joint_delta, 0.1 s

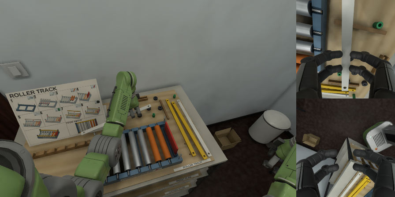R joints 32 -15 89 36 126 140 -55, 445 -425 1024, 0 0 -100, -85 53 0, 32, tips 18 -24 131, 18 24 130, -18 24 130, -18 -23 130. L joints 5 14 40 55 132 137 -16, 590 225 969, 4 -5 -100, 77 64 0, 14, tips 18 16 131, 18 -14 131, -18 -14 131, -18 16 131. Torso joints 800. Base. Head 14 47. Camera 112 19 1647, 66 16 -73, 24 -97 0

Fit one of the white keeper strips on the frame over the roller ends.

R501500500500501500500501t500500500i500500500m500500500r500500500 L480493519493474523486486t500494497i500510494m500511494r500489494 B500500500
